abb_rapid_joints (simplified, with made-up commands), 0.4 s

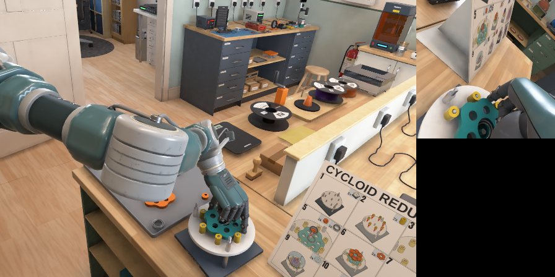R joints 97 77 -121 109 -129 86 -55, 435 -458 99, 0 0 -100, 10 -99 0, 60, tips 15 -4 125, 15 98 126, 6 44 65, -10 40 58, -22 40 53. Torso joints 773. Base. Camera -46 -775 659, 65 56 -51, 70 -70 12
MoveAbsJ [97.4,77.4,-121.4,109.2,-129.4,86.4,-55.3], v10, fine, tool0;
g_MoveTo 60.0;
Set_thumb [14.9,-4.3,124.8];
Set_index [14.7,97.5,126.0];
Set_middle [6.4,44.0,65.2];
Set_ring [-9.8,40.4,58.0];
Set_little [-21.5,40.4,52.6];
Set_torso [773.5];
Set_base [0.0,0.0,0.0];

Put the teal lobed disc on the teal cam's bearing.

MoveAbsJ [95.6,76.6,-121.9,107.8,-130.0,84.5,-54.3], v30, fine, tool0;
g_MoveTo 45.4;
Set_thumb [15.5,16.2,126.9];
Set_index [15.3,78.8,128.6];
Set_middle [6.4,45.0,62.7];
Set_ring [-9.7,42.7,55.9];
Set_little [-21.7,41.9,50.5];
